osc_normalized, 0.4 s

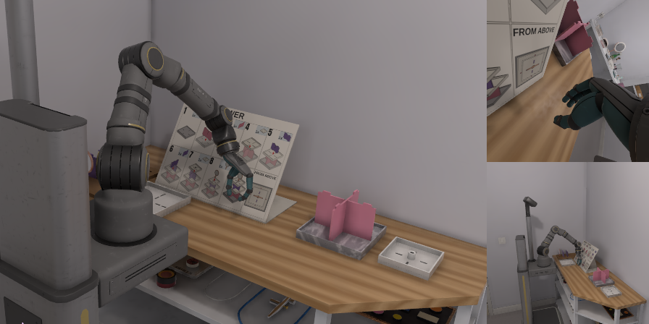R 435 -54 93, -23 7 -97, 5 -100 -8, 28, tips 12 19 105, 18 59 105, 4 59 105. Base. Camera -763 -842 736, 79 51 -36, 56 -83 6

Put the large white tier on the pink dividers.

[-0.167, 0.532, -0.147, 0.128, 0.135, -0.017, 0.30, 0.000, 0.000, 0.000, 0.000, 0.000, 0.000, 0.000, 0.000, 0.000, 0.000, 0.000, 0.000]
